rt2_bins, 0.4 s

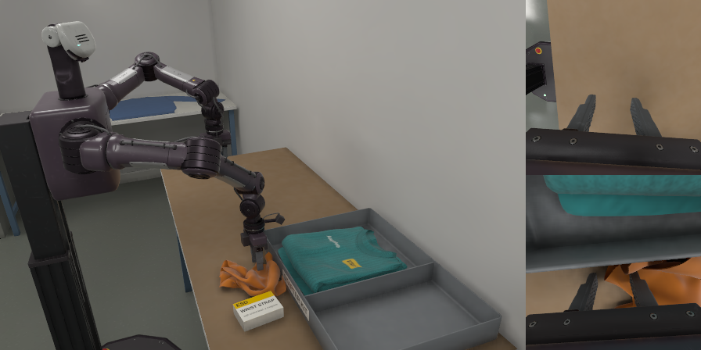R 519 -197 816, 0 -7 -100, 0 -100 7, 45. L 495 201 1032, 0 0 -100, 100 0 0, 49. Base. Camera 206 -1320 1645, 27 87 -40, 95 -32 -5

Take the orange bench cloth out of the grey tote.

0 128 125 128 124 128 128 197 128 128 128 128 128 128 141 128 128 128
